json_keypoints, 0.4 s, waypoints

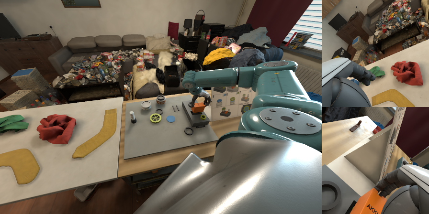R 313 -563 129, 0 0 -100, -52 -86 0, 63, tips 15 7 125, 21 85 125, 4 86 125. L 450 249 527, 0 0 -100, -100 0 0, 96, tips 15 12 123, 21 -106 124, 4 -106 125. Head -42 45. Camera 105 -55 595, 53 -47 -70, -67 -75 0
{"right": {"points": [313.3, -563.0, 249.1, 334.6, -527.3, 129.1, 291.5, -598.4, 129.1], "thumb": [15.3, 7.3, 124.7], "index": [21.0, 85.3, 125.3], "middle": [3.7, 85.7, 125.2]}, "left": {"points": [450.1, 249.1, 646.5, 391.8, 249.2, 526.7, 507.8, 249.2, 526.4], "thumb": [15.2, 12.0, 123.1], "index": [21.2, -105.7, 124.2], "middle": [4.1, -106.2, 125.3]}, "head": [-0.728, 0.777]}

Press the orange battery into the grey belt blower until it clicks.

{"right": {"points": [313.5, -564.7, 231.4, 330.9, -535.3, 111.4, 295.7, -594.1, 111.4], "thumb": [19.1, 54.3, 112.6], "index": [20.3, 53.4, 119.3], "middle": [4.1, 68.0, 121.4]}, "left": {"points": [449.8, 248.7, 646.2, 391.4, 248.2, 526.4, 507.4, 249.1, 526.1]}, "head": [-0.727, 0.777]}
